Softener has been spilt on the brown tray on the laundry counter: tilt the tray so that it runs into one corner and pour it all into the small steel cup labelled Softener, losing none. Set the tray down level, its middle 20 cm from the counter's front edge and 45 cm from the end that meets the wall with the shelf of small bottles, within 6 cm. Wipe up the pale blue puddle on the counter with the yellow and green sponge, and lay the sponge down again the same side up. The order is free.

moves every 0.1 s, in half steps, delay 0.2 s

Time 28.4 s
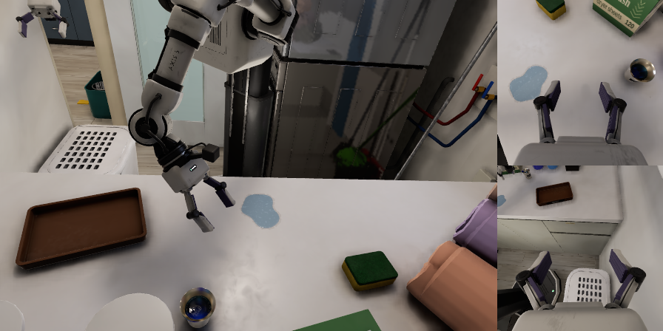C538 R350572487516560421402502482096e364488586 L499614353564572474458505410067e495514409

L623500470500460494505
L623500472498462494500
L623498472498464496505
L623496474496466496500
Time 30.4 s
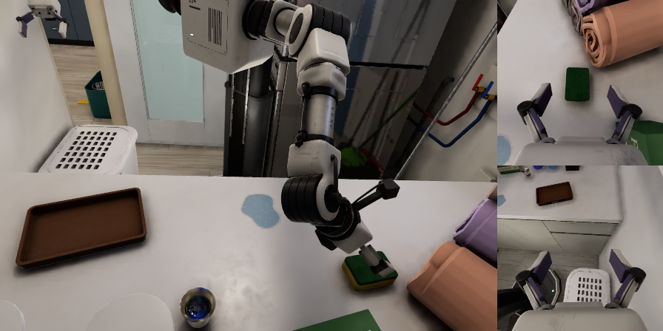C538 R350572486516560422402502482096e364488585 L568611338571568517523500403092e536534397

L500498504500500500500
hold
hold
hold
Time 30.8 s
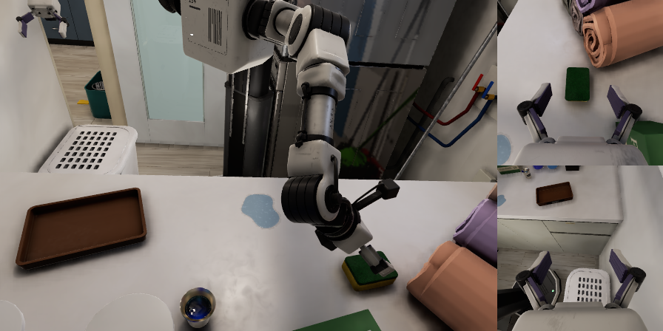C538 R350572486516560422402502482096e364488585 L567611338571568517523500403092e536535397

hold
hold
hold
hold
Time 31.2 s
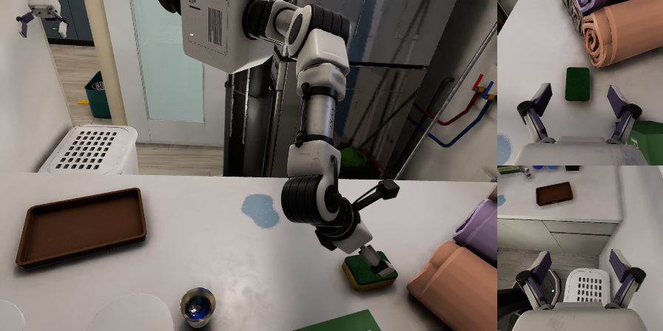C538 R350572486516560422402502482096e364488585 L567611338571568517523500403093e536535397

hold
hold
hold
hold
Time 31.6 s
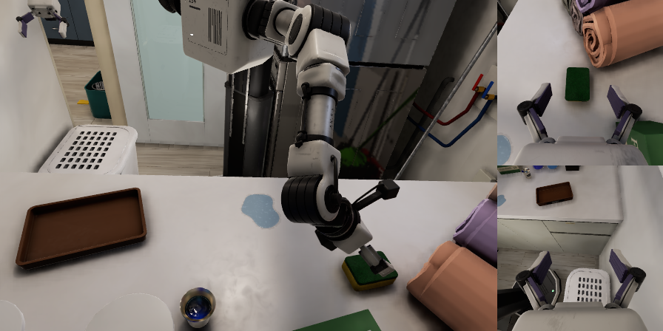C538 R350572486516560422402502482096e364488585 L567611338571568517523500403093e536535397

hold
hold
hold
hold
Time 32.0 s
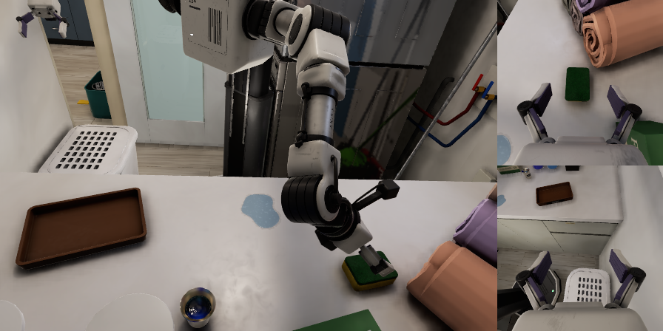C538 R350572486516560422402502482096e364488585 L567611338571568517523500403093e536535397

hold
hold
hold
hold
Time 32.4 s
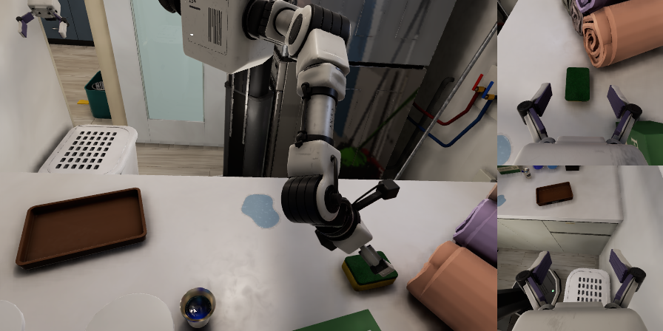C538 R350572486516560422402502482096e364488585 L567611338571568517523500403093e536535397

hold
hold
hold
hold
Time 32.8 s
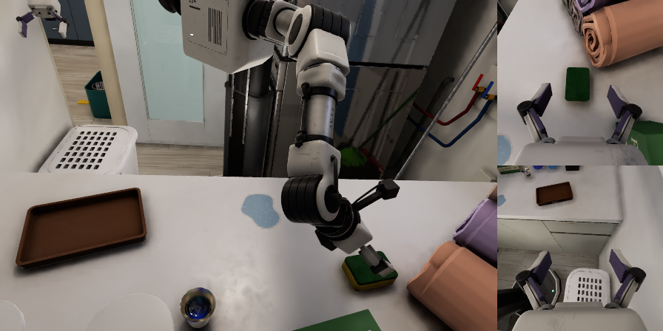C538 R350572486516560422402502482096e364488585 L567611338571568517523500403093e536535397

hold
hold
hold
hold
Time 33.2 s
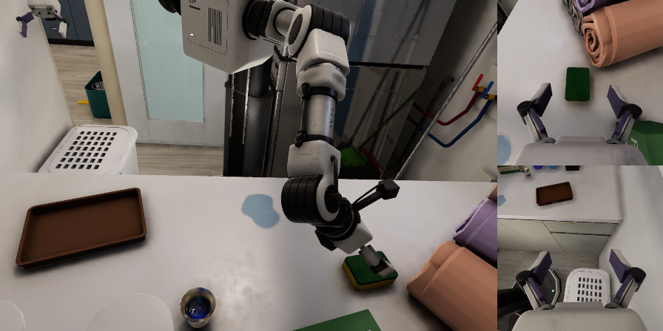C538 R350572486516560422402502482096e364488585 L567611338571568517523500403093e536535397

hold
hold
hold
hold
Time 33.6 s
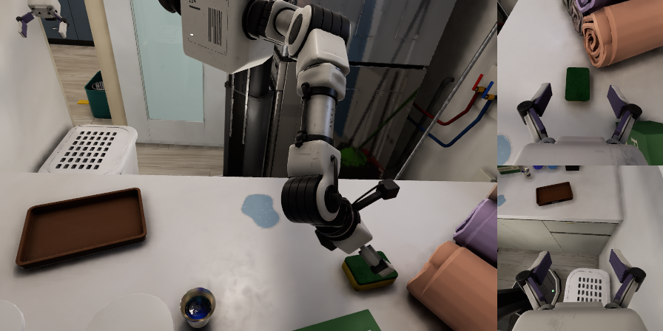C538 R350572486516560422402502482096e364488585 L567611338571568517523500403093e536535397

hold
hold
hold
hold
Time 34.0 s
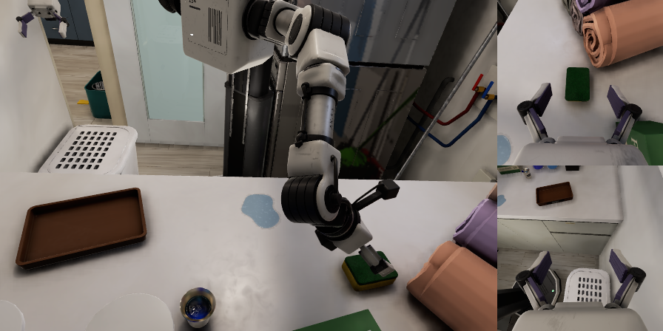C538 R350572486516560422402502482096e364488585 L567611338571568517523500403093e536535397

hold
hold
hold
hold
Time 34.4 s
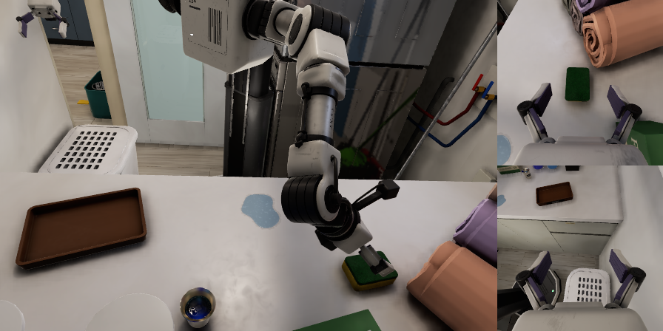C538 R350572486516560422402502482096e364488585 L567611338571568517523500403093e536535397

hold
hold
hold
hold
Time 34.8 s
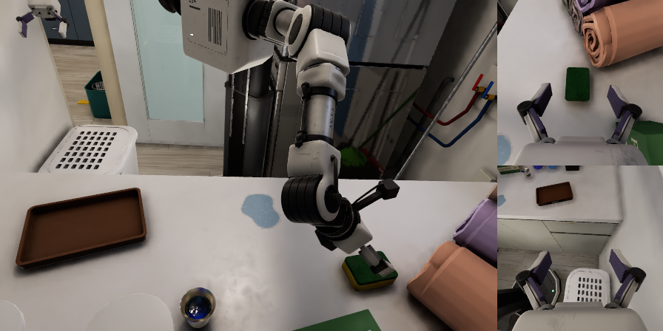C538 R350572486516560422402502482096e364488585 L567611338571568517523500403093e536535397

hold
hold
hold
hold
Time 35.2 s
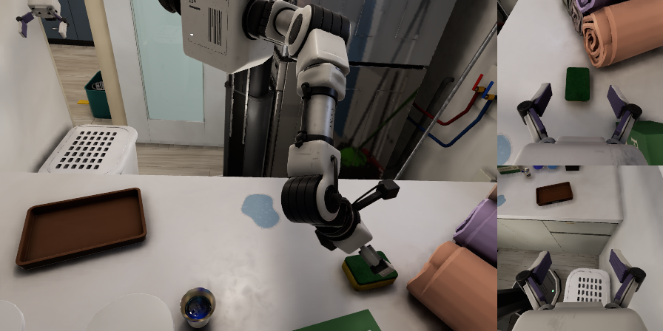C538 R350572486516560422402502482096e364488585 L567611338571568517523500403093e536535397

L512512508
L522528512
L534548515500498500500
L538558515
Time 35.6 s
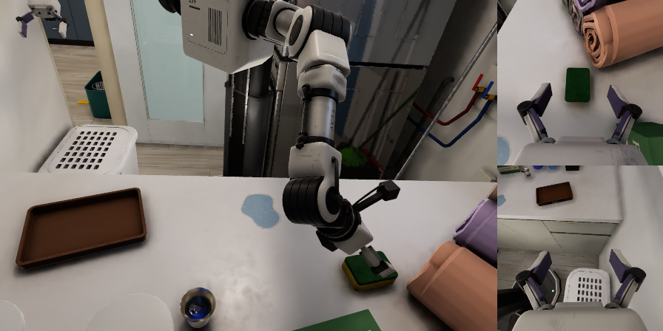C538 R350572486516560422402502482096e364488585 L570614339571568517523500403092e537536397

L532562513
L518558510
L506546506
L500532504
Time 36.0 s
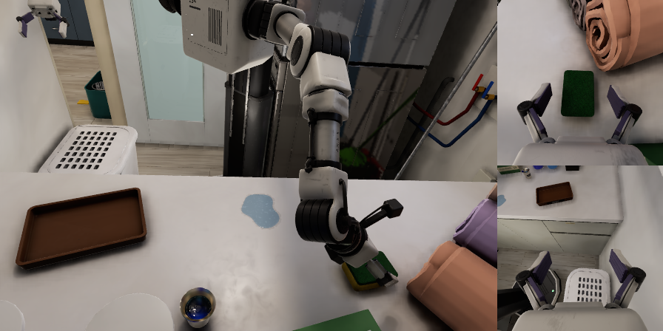C538 R350572486516560422402502482096e364488585 L576627340571568518524501403093e537545396

L500514504
hold
L500498504
L500498504500500500460
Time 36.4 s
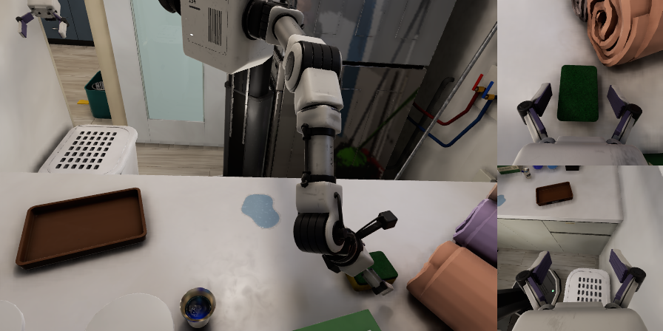C538 R350572486516560422402502482096e364488585 L576631341571568518524500403093e536549396

L500496504500500500460
L500496504500500500460
L500496504498500500473
hold
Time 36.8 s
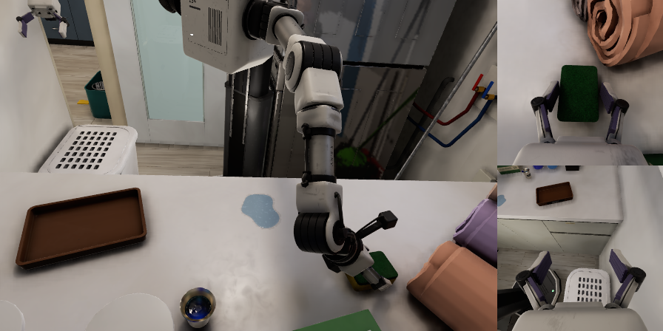C538 R350572486516560422402502482096e364488585 L576631341571568518524501403051e536549396

hold
hold
hold
L502500504
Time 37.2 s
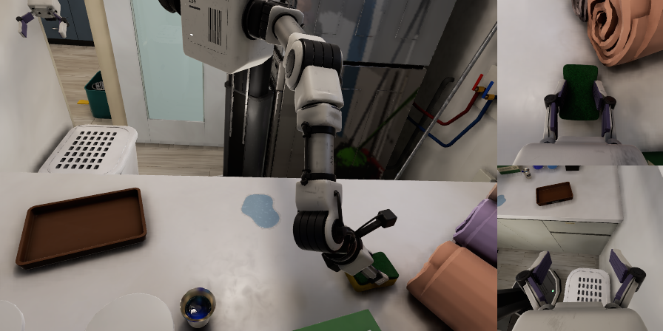C538 R350572486516560422402502482096e364488585 L576631341571568517524500403046e536548396

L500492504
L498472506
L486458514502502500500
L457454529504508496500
